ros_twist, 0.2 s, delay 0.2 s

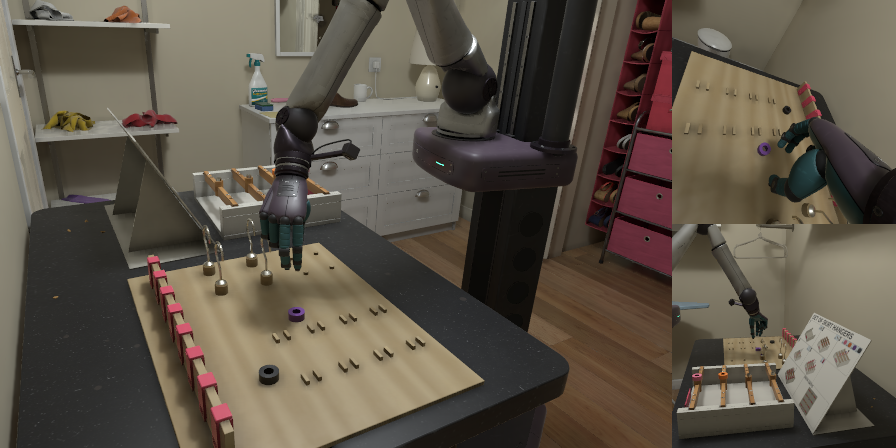R 491 220 846, -1 0 -100, 37 93 -1, 42, tips 15 18 124, 24 75 125, 6 75 125, -10 40 66, -22 39 59. Base. Camera 649 987 1223, -27 -89 -37, -96 28 3

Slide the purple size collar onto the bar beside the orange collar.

twist: {linear: {x: 0.000, y: 0.019, z: -0.060}, angular: {x: 0.00, y: 0.00, z: 0.00}}
gripper: {position: 0.042}
thumb: {thumb_x: 0.000, thumb_y: 0.000, thumb_z: 0.000}
index: {index_x: 0.000, index_y: 0.000, index_z: 0.000}
middle: {middle_x: 0.000, middle_y: 0.000, middle_z: 0.000}
ring: {ring_x: 0.000, ring_y: 0.000, ring_z: 0.000}
little: {little_x: 0.000, little_y: 0.000, little_z: 0.000}
cmd_vel: {linear: {x: 0.000, y: 0.000}, angular: {z: 0.00}}
